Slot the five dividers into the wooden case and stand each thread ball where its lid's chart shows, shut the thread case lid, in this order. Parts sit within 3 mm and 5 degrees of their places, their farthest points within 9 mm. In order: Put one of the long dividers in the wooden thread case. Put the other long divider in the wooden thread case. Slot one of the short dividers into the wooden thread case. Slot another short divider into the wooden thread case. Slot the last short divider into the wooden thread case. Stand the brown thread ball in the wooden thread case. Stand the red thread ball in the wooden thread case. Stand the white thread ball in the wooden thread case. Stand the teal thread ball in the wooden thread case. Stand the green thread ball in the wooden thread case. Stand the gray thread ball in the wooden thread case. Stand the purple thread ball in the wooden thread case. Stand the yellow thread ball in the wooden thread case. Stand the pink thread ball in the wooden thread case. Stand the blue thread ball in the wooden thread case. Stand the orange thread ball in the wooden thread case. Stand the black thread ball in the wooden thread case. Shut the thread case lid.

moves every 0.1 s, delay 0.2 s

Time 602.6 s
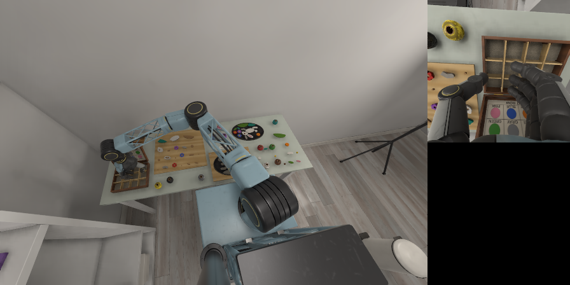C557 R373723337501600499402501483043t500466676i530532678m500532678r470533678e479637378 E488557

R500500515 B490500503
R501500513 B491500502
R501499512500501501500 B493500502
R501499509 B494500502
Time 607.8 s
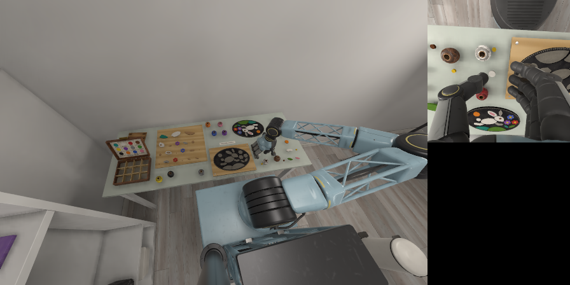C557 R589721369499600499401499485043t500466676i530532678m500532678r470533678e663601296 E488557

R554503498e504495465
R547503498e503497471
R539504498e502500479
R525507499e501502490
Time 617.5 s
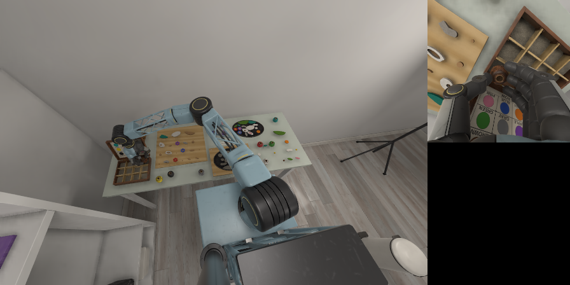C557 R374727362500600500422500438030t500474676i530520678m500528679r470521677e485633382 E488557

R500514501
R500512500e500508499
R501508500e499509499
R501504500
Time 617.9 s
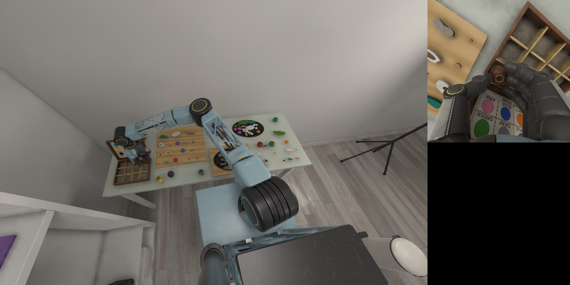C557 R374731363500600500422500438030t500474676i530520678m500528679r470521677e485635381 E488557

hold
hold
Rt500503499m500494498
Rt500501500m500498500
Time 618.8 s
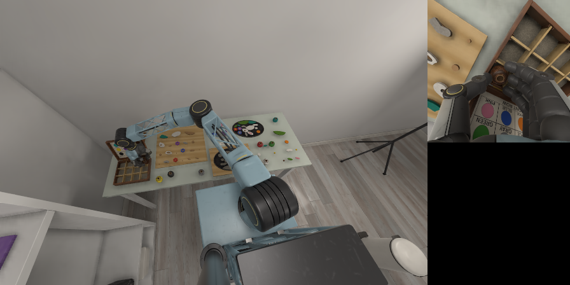C557 R374732363500600500422500438033t500473676i530520678m500530679r470521677e485637381 E488557

R520486503t500494500i500509500m500506499r500508500e518492510
R534488507t500493499i500510500r500509500e530493515
R544491509t500495500m500502500r500507501e541494518
R551494510m500499500e549493519
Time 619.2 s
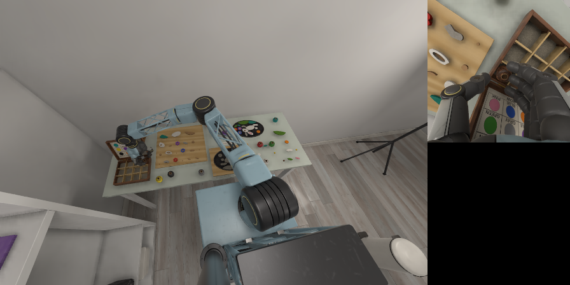C557 R379727364500600500422500438041t500469676i530526678m500534679r470527677e489634383 E488557

R555496510i500502500m500498500e550493517
R556497510r500501500e552493515
R556497511e552492513
R557499511e553494510
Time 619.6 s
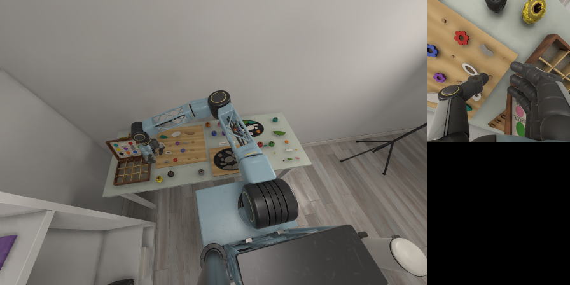C557 R400725367499600500422499438045t500466676i530532678m500534678r470532678e508631391 E488557

R557499510e554494508
R556498510m500499500e553492504
R557500510e553496502
R555497511e554491500
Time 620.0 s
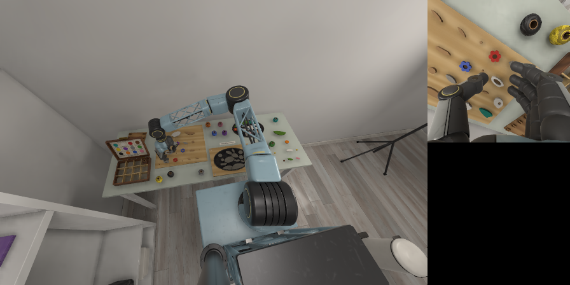C557 R423723372499600500422499438045t500466676i530532678m500533678r470532678e531626395 E488557

R556500510e554494498
R556499510e554493495
R556497510500500499500e554490492
R556498510e555490490
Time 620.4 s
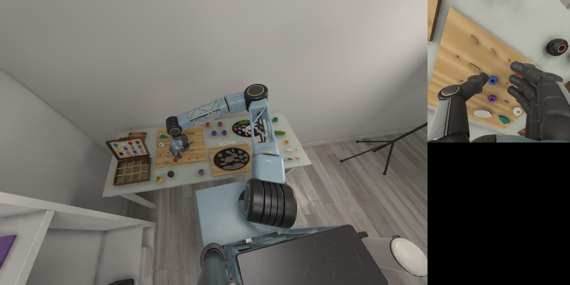C557 R446724376499600500422499438044t500466676i530532678m500533678r470532678e554625395 E488557

R556498510e555491486
R556498510e555490483
R556499509e554492481
R555496510e554490478
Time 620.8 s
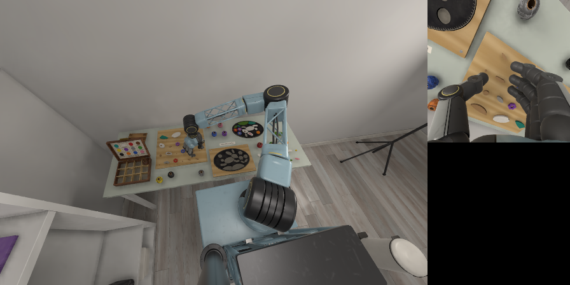C557 R469723380499600500422500438044t500466676i530532678m500533678r470532678e577621391 E488557

R555497510e552487476
R556500510e550490473
R555497511e548488471
R556498510e547491468
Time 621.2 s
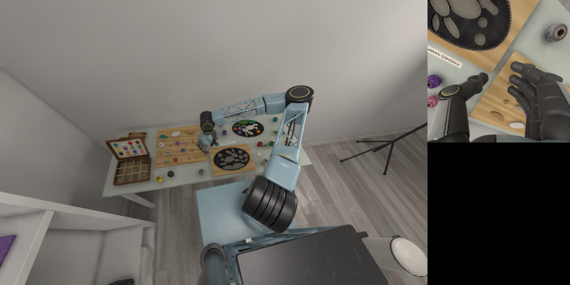C557 R492722383499600500422500438044t500466676i530532678m500533678r470532678e600617382 E488557

R556498510e545489466
R556499509e543490464
R555498510e539488464
R555499510e537489463
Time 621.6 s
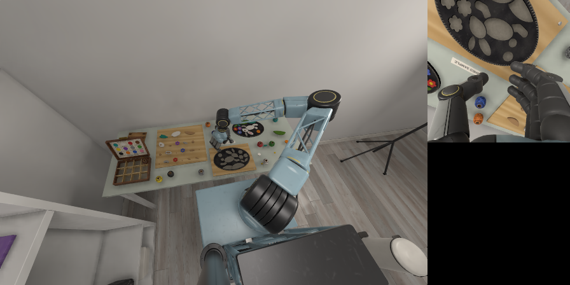C557 R518721388500600500422500438044t500466676i530532678m500533678r470532678e625612364 E488557

R556499511e536490461
R556500510e531491462
R556499510e530491461
R555499510e527492462
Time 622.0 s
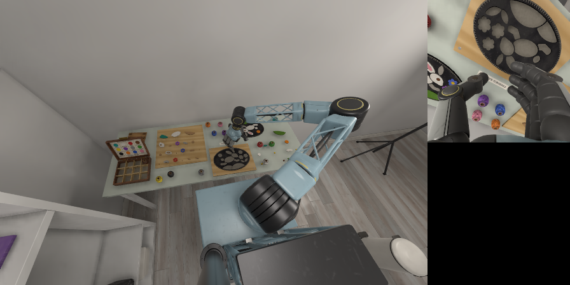C557 R539721392500600500422499438044t500466676i530532678m500533678r470532678e636609352 E488557

R555500510e523493464
R555501510e521494465
R555501511e519497467
R555501511e518497467
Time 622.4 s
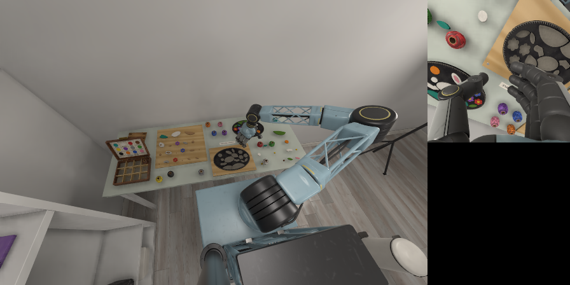C557 R564720396500600499422499438044t500466676i530532678m500533678r470532678e650605333 E488557

R553503510501500500500e514498471
R546504508e511500476
R537505507e508502483
R524507505500500499500e504503492
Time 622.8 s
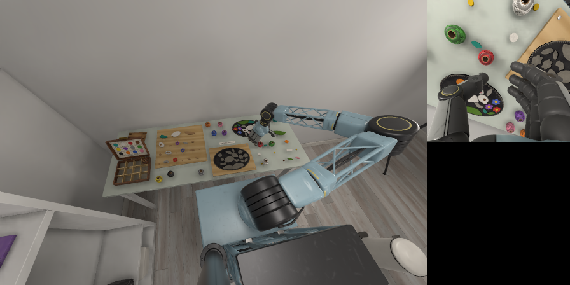C557 R586722400499600500422499438044t500466676i530532678m500533678r470532678e656605321 E488557

R513508503e502503497
R505505501
hold
hold
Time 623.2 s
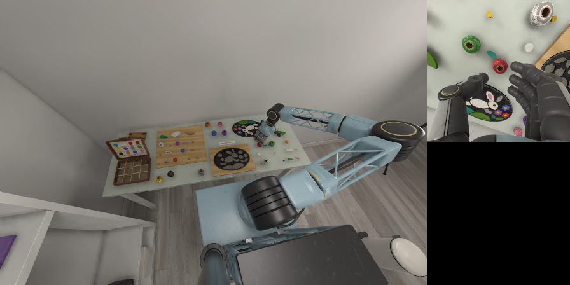C557 R593724401500600500422500438044t500466676i530532678m500533678r470532678e657607318 E488557

hold
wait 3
R499500500
hold
hold
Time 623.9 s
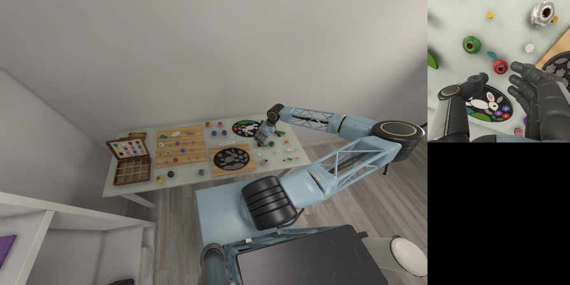C557 R593724401500600500422500438044t500466676i530532678m500533678r470532678e657606318 E488557

hold
R500505499
R500512498
R499519497e501513502
R499523497e502516501
R500521497e501514502
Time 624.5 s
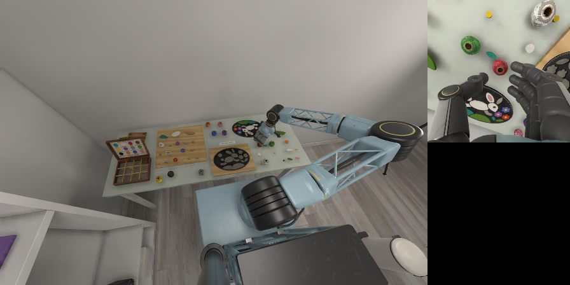C557 R593727401500600500422500438044t500466676i530532678m500533678r470532678e657607319 E488557

R500514499e501509501
R499507500
hold
hold
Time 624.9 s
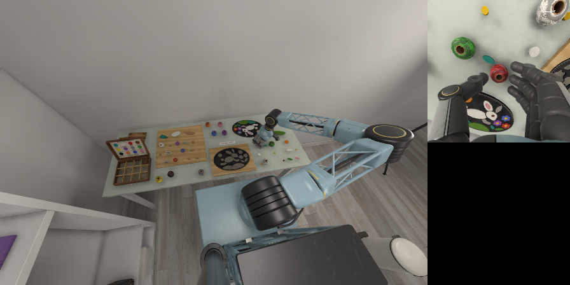C557 R593735400500600500422500438044t500466676i530532678m500533678r470532678e657614320 E488557

hold
Rt500502500i500499500m500498500r500498500
Rt500506500i500495500m500494500r500495500
Rt500509500i500492500m500491500r500491500
Rt500511500i500490500m500489500r500489500
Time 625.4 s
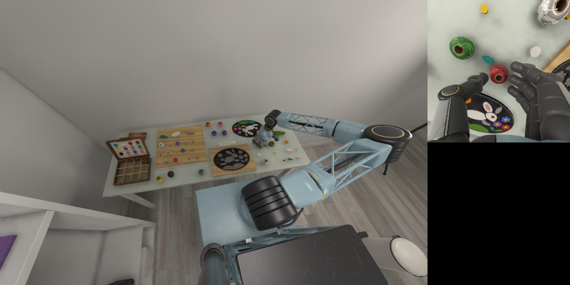C557 R593735400500600500422500438043t500466676i530532678m500532678r470532678e657614320 E488557

Rt500505500i500490500m500494500r500495500
Rt500499500i500496500m500500499r500495500
Rt500503499i500501500m500496499r500499500
Rt500506498i500501500m500495498r500498499
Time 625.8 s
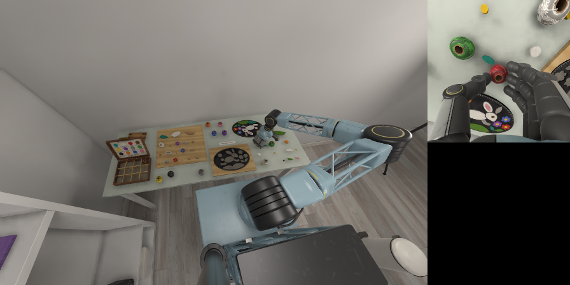C557 R593735400500600500422500438030t500473677i530522678m500526679r470522678e657614320 E488557

Rt500508498m500494499r500498499
Ri500499500
hold
Rm500493498
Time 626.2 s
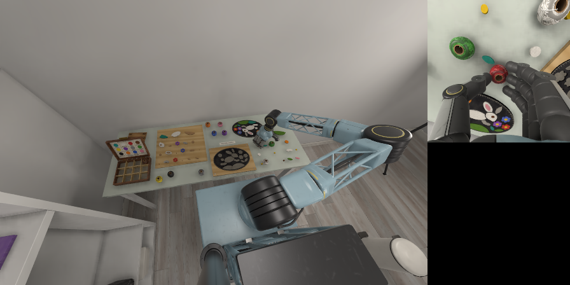C557 R593735400500600500422500438029t500474676i530522678m500526679r470520677e657614320 E488557

hold
R500499500
R499494499
R496486499
R486478498e497487503
